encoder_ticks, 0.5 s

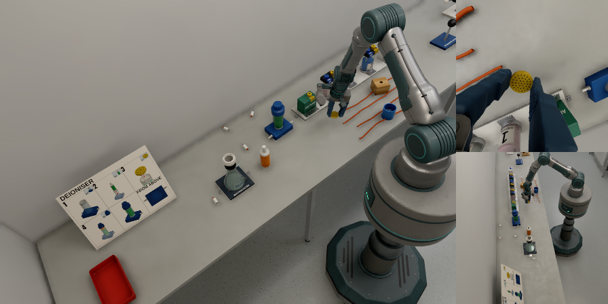R joints 60 54 106 22 18 3, 324 -448 88, 13 1 -99, 99 10 13, 38. Torso joints 338. Base. Camera 389 756 1358, 25 -57 -79, -97 -21 -15
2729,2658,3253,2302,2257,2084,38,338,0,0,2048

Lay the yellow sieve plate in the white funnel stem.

2576,2596,3294,2267,2253,2302,35,338,0,0,2048
